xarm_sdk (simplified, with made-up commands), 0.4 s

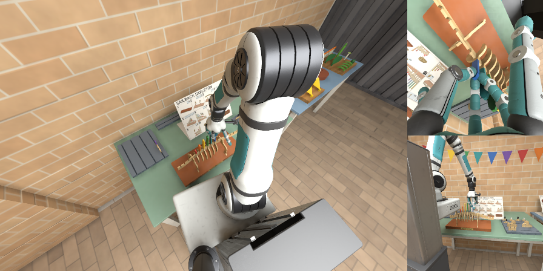R 409 -97 223, 1 0 -100, -19 98 -1, 5, tips 0 -10 147, 96 -31 143, 7 8 147, -6 8 147, -100 -32 140. Base. Camera 6 157 913, 51 -23 -83, -41 -91 0
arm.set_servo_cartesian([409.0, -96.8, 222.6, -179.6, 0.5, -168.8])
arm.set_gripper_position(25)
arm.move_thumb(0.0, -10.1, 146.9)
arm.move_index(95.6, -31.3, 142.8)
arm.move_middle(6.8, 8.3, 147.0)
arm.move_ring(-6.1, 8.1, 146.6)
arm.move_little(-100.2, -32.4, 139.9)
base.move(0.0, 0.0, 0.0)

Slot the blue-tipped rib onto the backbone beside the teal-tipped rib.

arm.set_servo_cartesian([409.0, -96.8, 222.4, -179.6, 0.6, -168.8])
arm.set_gripper_position(47)
arm.move_thumb(0.0, -13.1, 146.2)
arm.move_index(99.4, -32.7, 140.6)
arm.move_middle(7.9, 10.8, 146.6)
arm.move_ring(-7.7, 10.2, 146.3)
arm.move_little(-100.1, -32.2, 140.2)
base.move(0.1, 0.0, 0.0)
